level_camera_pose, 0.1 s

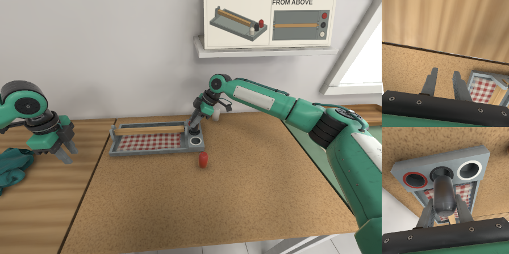R 10 462 550, -50 86 -4, 7 0 -100, 37. L -383 408 317, 0 100 0, -7 0 100, 30. Base. Head -5 42. Camera 560, 0 67 74, 100 0 0
R502615388450586496507500400037 L404602329500600500493500600030 B500500500 E500500

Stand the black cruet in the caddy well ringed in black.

R502617388450586496507500400028 E499500
